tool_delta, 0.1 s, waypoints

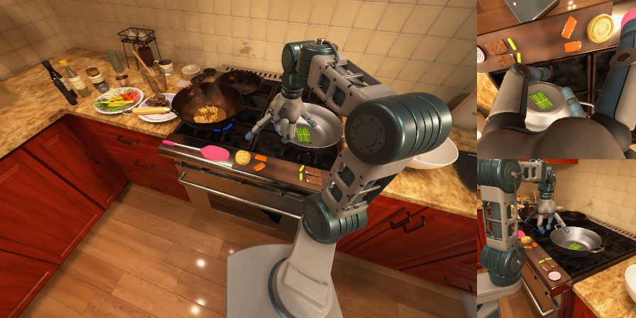R 154 464 495, 1 100 1, -25 -1 97, 37, tips 0 -28 157, 124 0 138, 0 29 158, -124 0 138. Base. Camera 1530, 0 78 63, 100 0 0

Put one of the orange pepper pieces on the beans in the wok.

R593462529501501487498t500501500i501500500m500499500r500500499 B500500500
